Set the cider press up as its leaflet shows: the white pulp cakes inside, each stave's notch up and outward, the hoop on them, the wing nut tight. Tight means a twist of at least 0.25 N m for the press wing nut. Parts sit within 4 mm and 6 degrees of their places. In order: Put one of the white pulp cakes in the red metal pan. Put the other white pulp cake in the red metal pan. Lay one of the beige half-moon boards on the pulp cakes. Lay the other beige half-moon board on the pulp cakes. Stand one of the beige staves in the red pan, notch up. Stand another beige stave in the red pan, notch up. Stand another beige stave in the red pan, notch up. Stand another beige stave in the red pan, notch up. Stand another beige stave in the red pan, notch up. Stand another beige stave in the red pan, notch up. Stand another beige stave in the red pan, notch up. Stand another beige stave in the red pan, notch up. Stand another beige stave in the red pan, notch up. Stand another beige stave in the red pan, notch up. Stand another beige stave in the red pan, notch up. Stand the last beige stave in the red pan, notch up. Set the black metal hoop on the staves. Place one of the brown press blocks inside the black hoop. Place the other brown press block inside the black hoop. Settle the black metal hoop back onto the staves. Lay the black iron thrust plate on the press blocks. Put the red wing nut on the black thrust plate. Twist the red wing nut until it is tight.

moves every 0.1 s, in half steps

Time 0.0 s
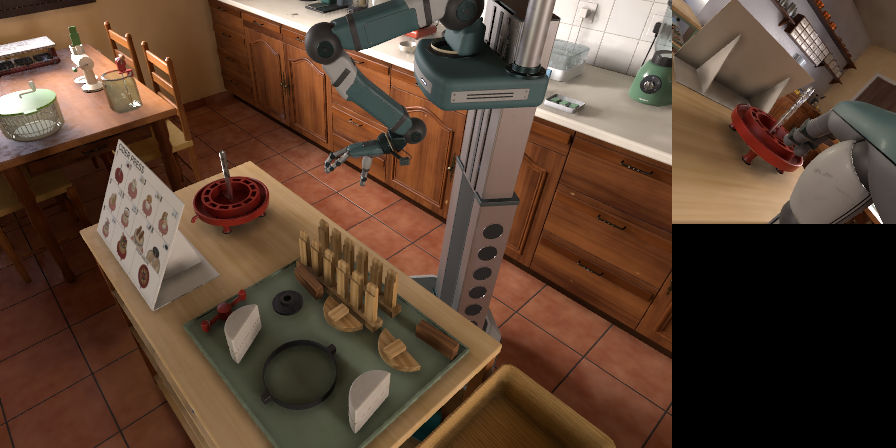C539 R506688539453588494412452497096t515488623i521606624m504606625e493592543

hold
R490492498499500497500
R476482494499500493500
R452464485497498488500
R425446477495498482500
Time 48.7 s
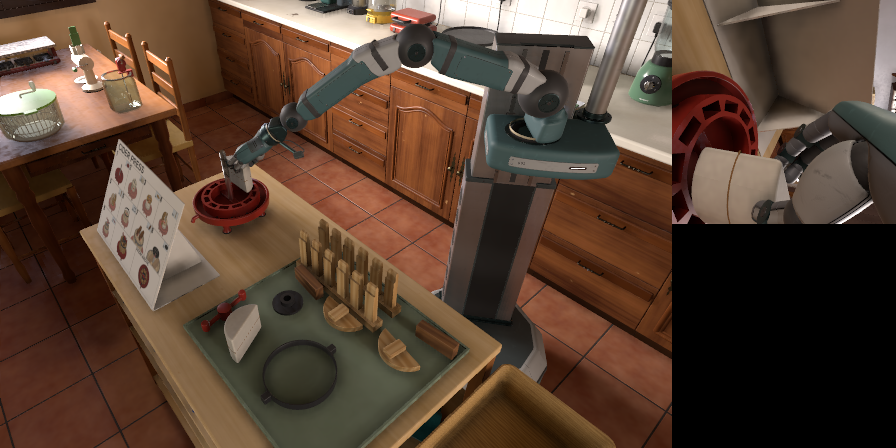C539 R430678540462576552418499442029t516525624i522568625m504569625e548589526

R498508498
hold
R502498502
hold
hold
hold
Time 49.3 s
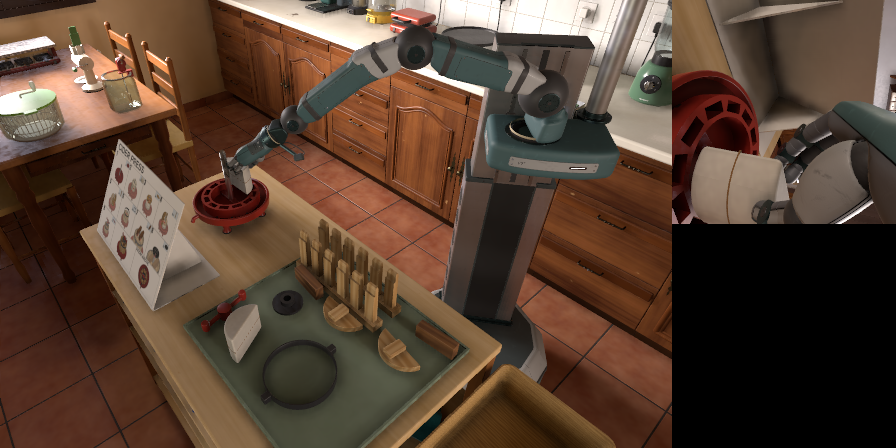C539 R430679540461576552419498442029t516525624i522568625m504569625e547590525

R500496500
hold
hold
hold
R498500498502498502500
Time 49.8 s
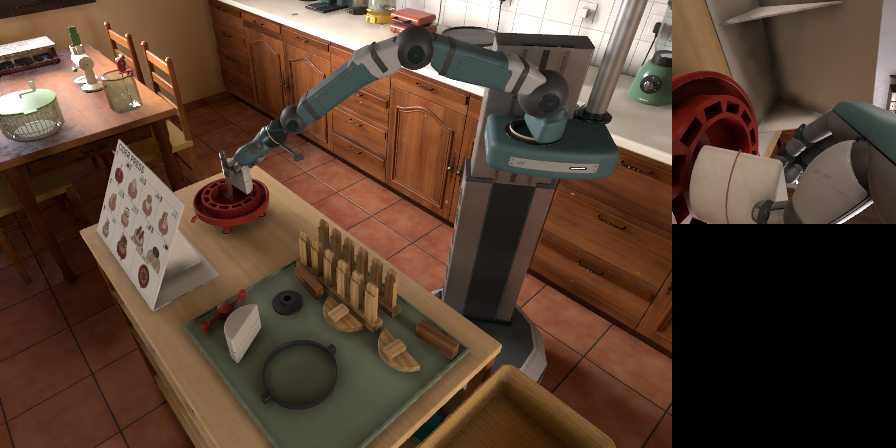C539 R430678540461576552419498442029t516525624i522568625m504569625e547590525

R495502495503498505500
R493504495503498505500
R492506497503498505500
hold
hold
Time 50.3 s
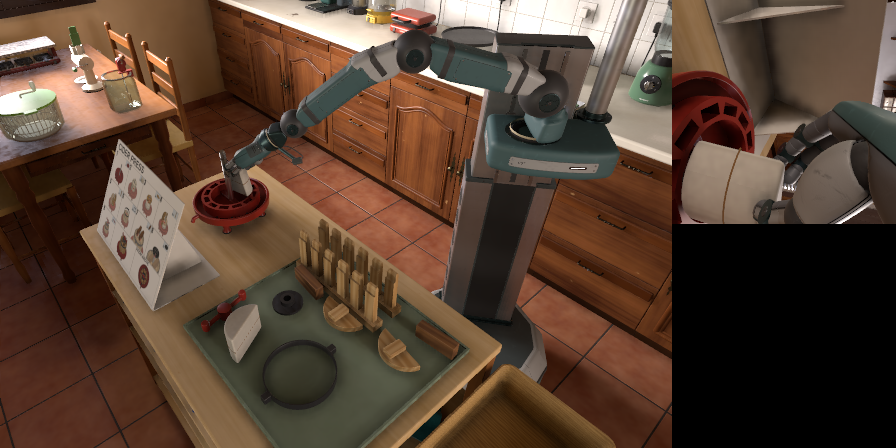C539 R428679539458573553420497440027t515526624i522568625m504568625e547592525

R500500500
hold
hold
R500504500
R500508500
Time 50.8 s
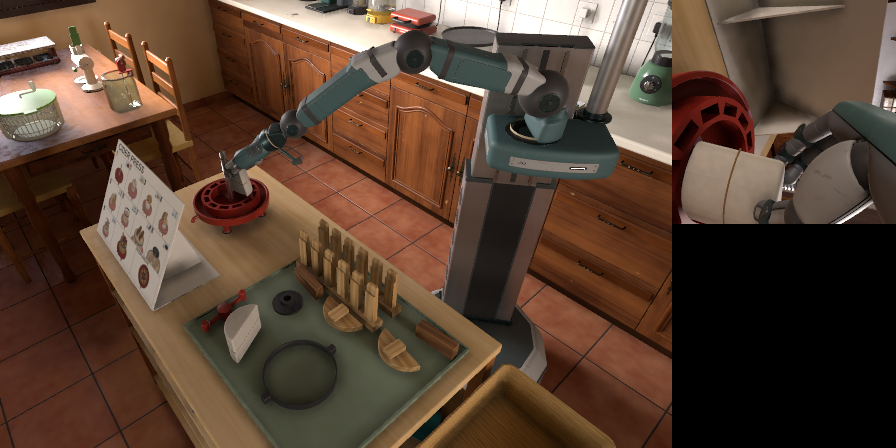C539 R428680539457573553420497440027t515526624i522568625m504568625e546592525

R500512500
R500516500
R500498500500500500500t505520494
R502496502
hold
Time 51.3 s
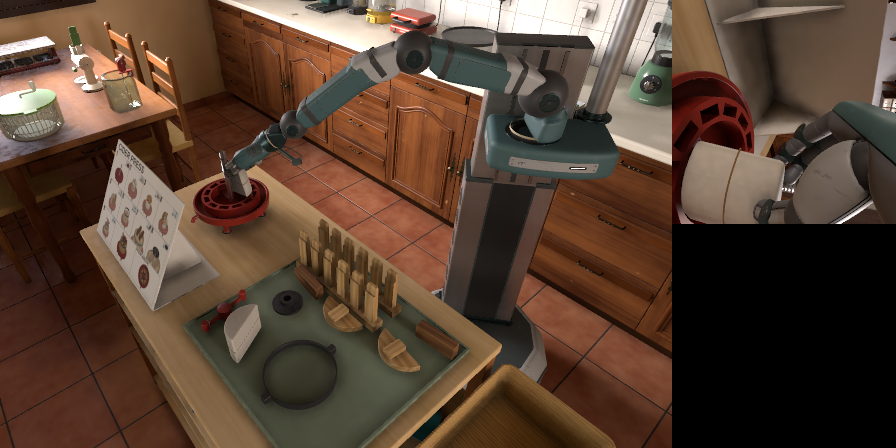C539 R428680539457573553420497440027t515526624i522568625m504568625e546592525

hold
hold
hold
R502496502500500498500
R502492502
R500490502
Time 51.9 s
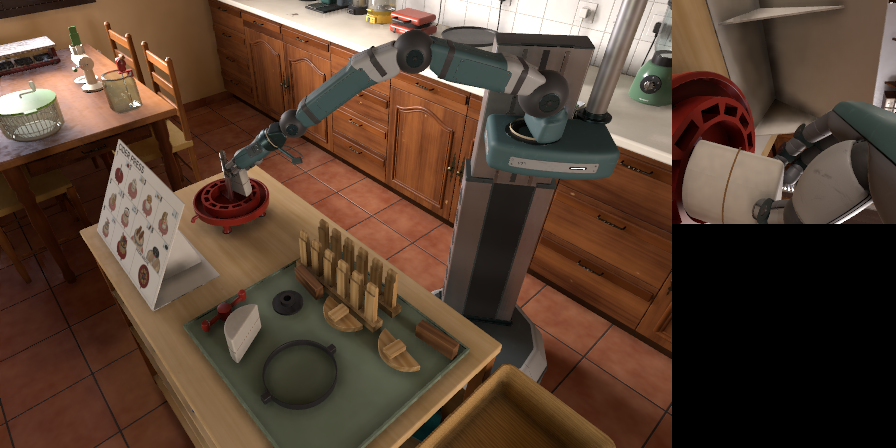C539 R428679539458574553420498440027t517526624i522568625m504568625e547592525

R500488500
hold
hold
Rt501520494i498487496m500493498
hold
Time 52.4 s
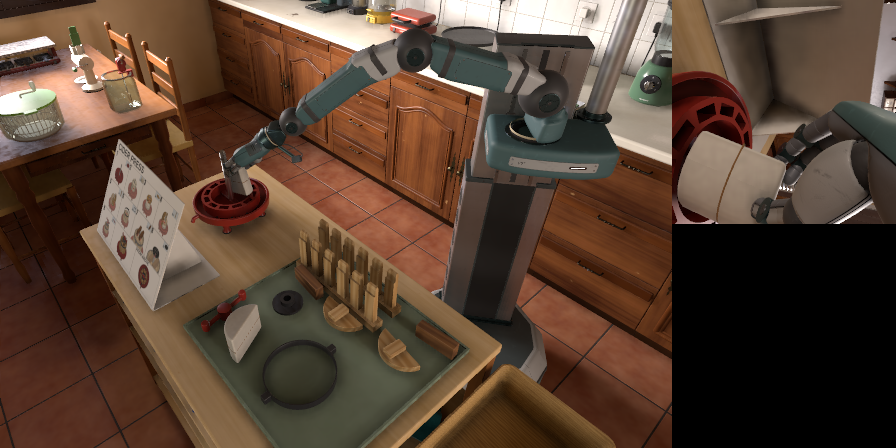C539 R428678539458574553420497440027t518526624i522568625m504567625e547591525

R502496500
R502488500
R504478503t500520493
R514468514502502500500
R532464527500504500500
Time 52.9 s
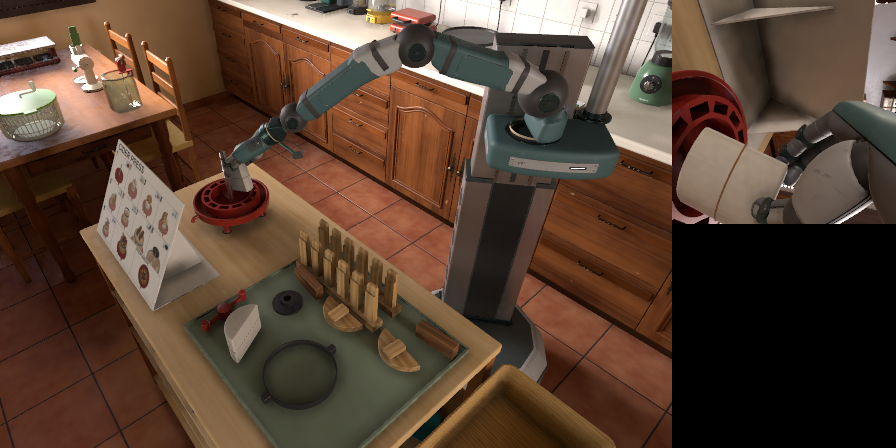C539 R429674540458573554420498440026t518526624i521568625m504567625e548587525

R559474548500508500500
R583484564500512500500t499518495i500487497m501492497
R602494573500514500500t500509498i500492498m500496499
R608502574500514500500t500504500i500495499m500497500
R605504569500514498500t498490506i501503503m500501503
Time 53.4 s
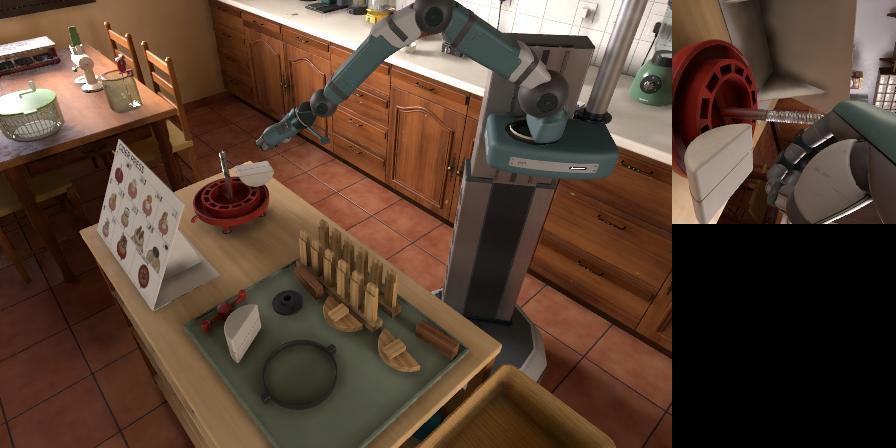C539 R452670556463573557414496449000t517545619i520555622m504558622e558570531

R564502542t498491505m500500503
R524502518t499495504i500501502m500499502
Rt500502501i500496500m500496500
Rt500504500i500495500m500495500
Rt500505500i500495500m500495500
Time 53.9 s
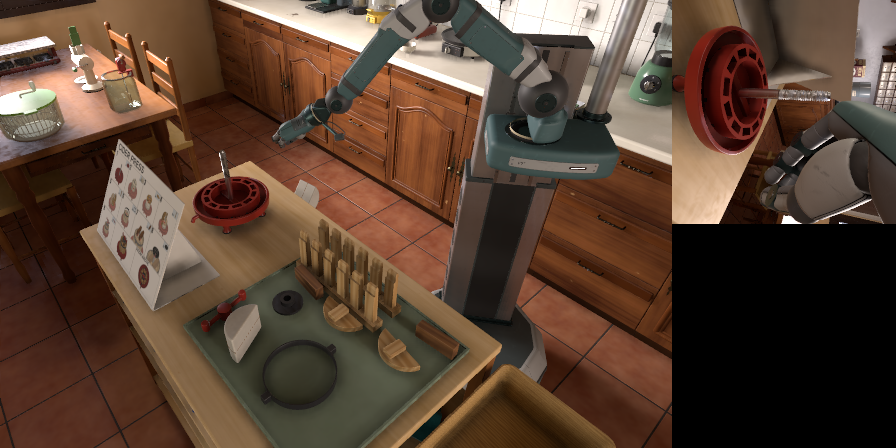C539 R460670561466573559412497452001t515539624i521555625m504555625e562566534

Rt500504500i500495500m500495500
Rt501506498i500495498m500498499
Rt502515494i499489495m500495497 B500500500
Rt502516493i499489495
Rt501507498i499495499m500498500
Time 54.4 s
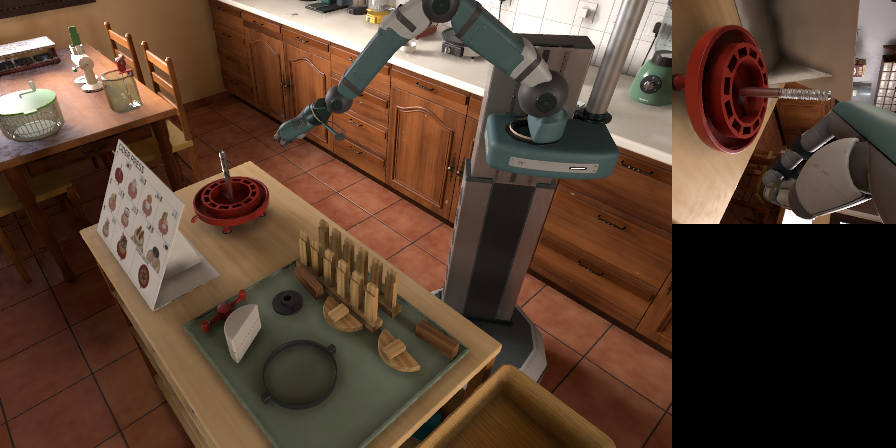C539 R461670562466573559412497452000t515544623i522551625m504550624e562566534

Rt501501500i500498500m500500501
hold
hold
E499500
Rt500503499 E488502
E464504
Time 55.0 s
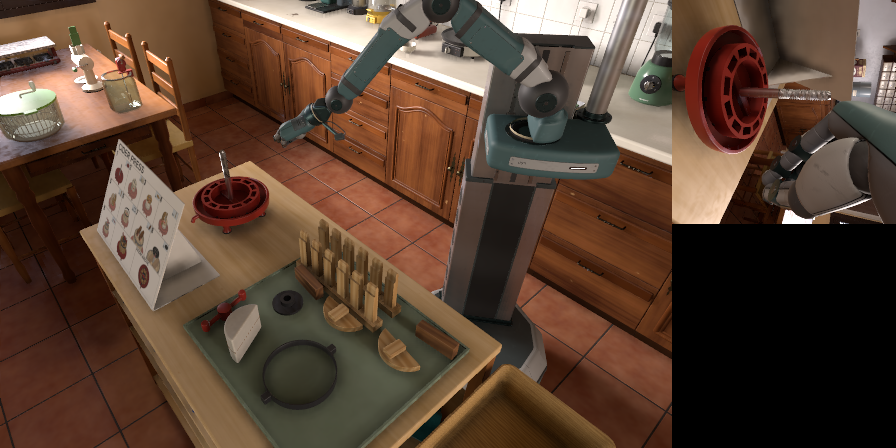C539 R461670561466573559412497452000t515542624i522552626m504551625e562566534

E434508
E402512
E376516
E357518
E347519
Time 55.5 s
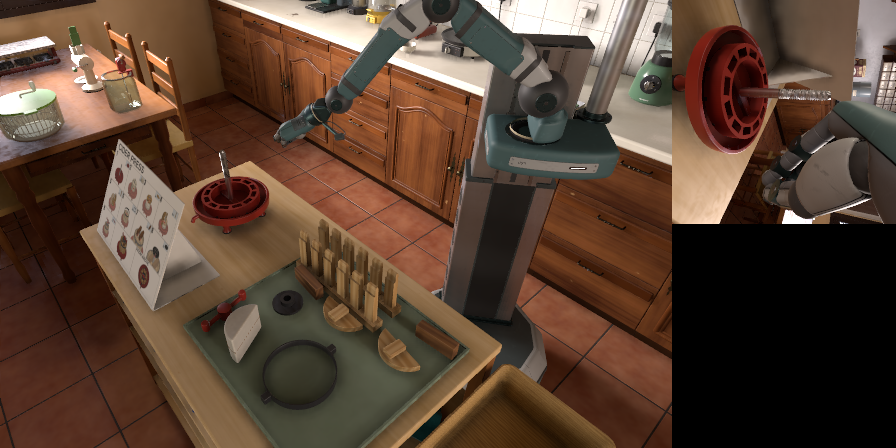C539 R461670561466573559412497452000t515542624i522552626m504551625e562566534

E346519
E355518
E373516
E400513
E432509
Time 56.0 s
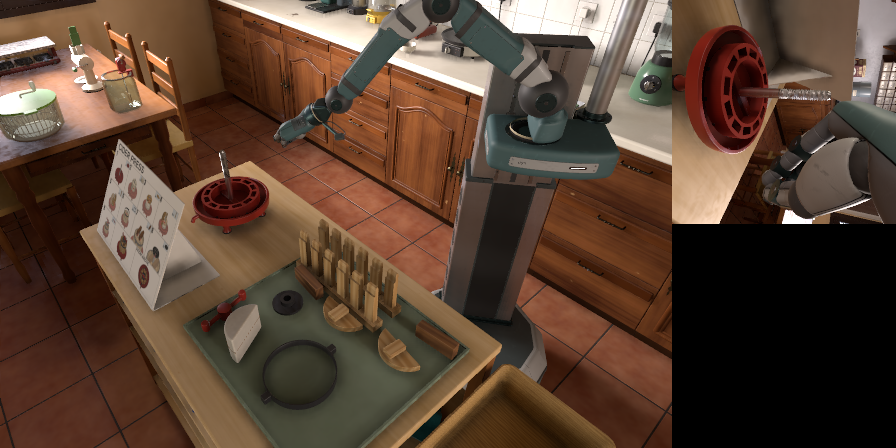C539 R461670561466573559412497452000t515542624i522552626m504551625e562566534

hold
hold
hold
hold
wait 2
Ri499497499
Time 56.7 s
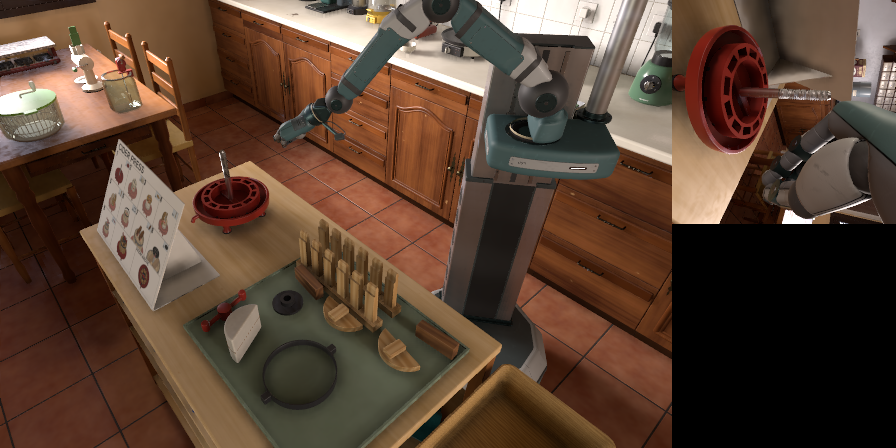C539 R461670561466573559412497452000t515542624i522552626m504551625e562566534

R504498506500502500500t501500500i499500500m500503501
R513496519500504500500t500485502i501513502m500512502
R526494536500506500500t500468502i501529502m500531502
R542490558500512500500t500465500i499533500m500532500
R557486573500514500500t500474498i499522498
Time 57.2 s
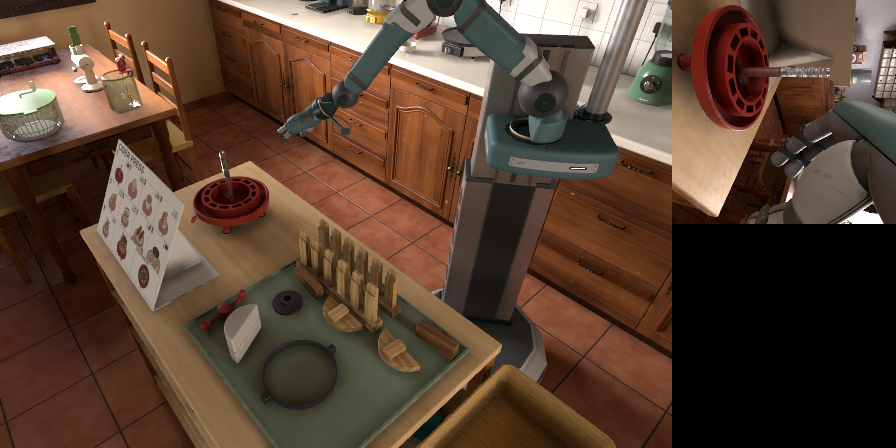C539 R468669571470573561409497458055t515511626i522582627m504582627e564563536

R565484580500516500500i499514497m500513498
R571484581500518500500
R573486580500518500500
R572486576501518498500i500501500
R570486569501516498500
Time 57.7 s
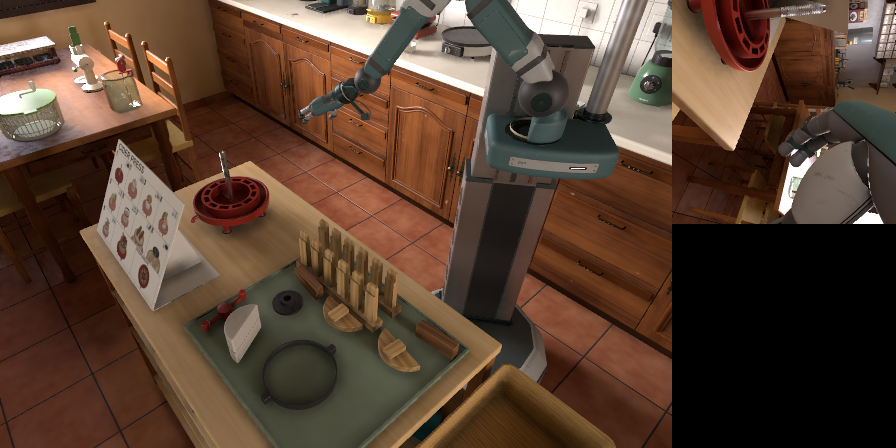C539 R487665591480573565404497473073t515503624i521591625m504590625e574556543

R561488557501514498500
R545492542500510500500
R528494526500506500500
R513498512
hold
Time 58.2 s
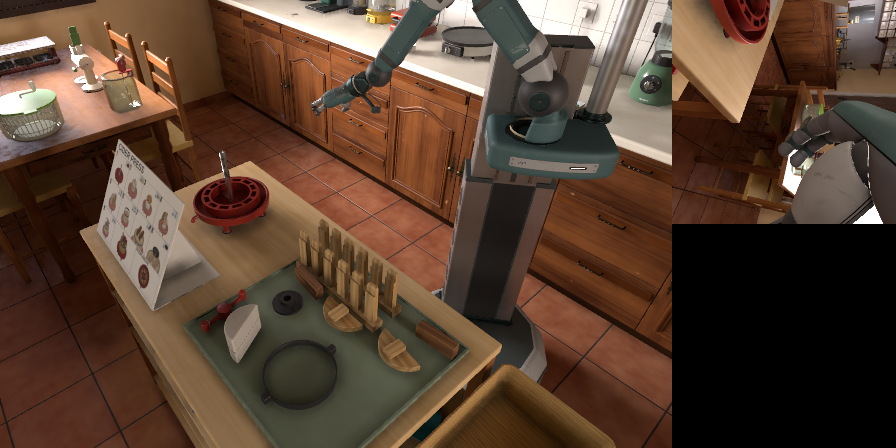C539 R496663599484573566402497479073t515503624i521591625m504590625e579553546

hold
R501500503500500500500
hold
R501500498
R498498480496500499500
R495496456490498499500
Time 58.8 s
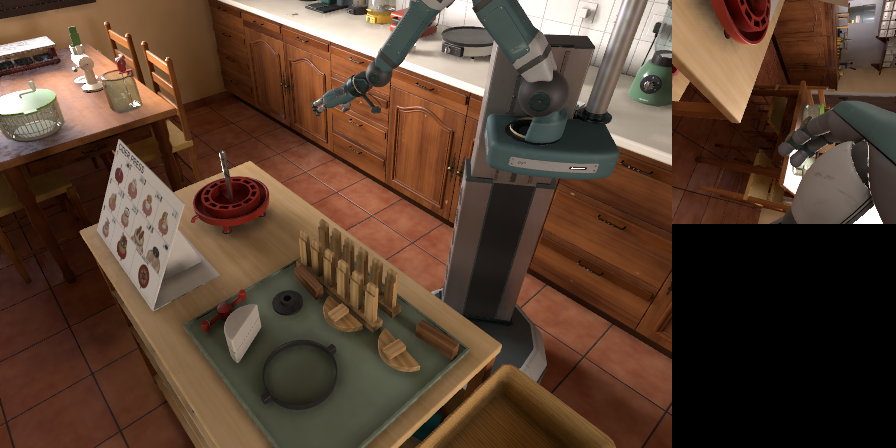C539 R496663597484574565402497479073t515503624i521591625m504590625e579553546

R494496420480498496500
R492496388473498493500
R495494372467500492500
R501496364465504491500
R510496363464508493500
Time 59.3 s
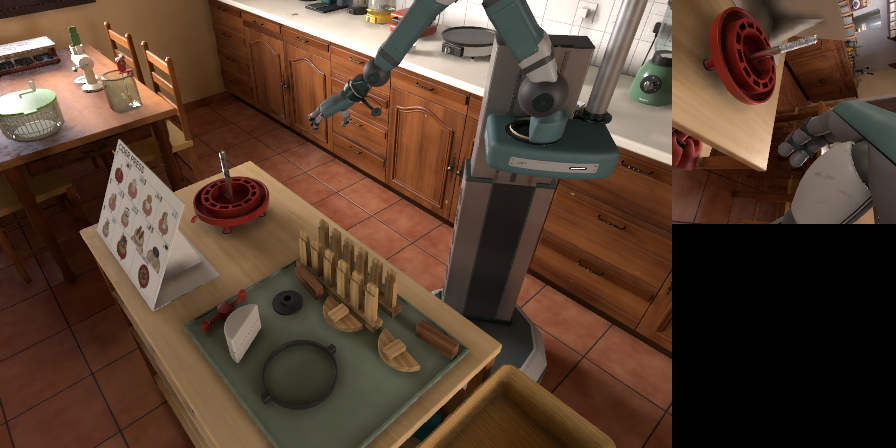C539 R495662568489589545402498480073t515503624i521591625m504590625e582547535

R516496364464510493500
R523494369463514492500
R528496373463518492500
R534498381464520495500
R537496390467520498500
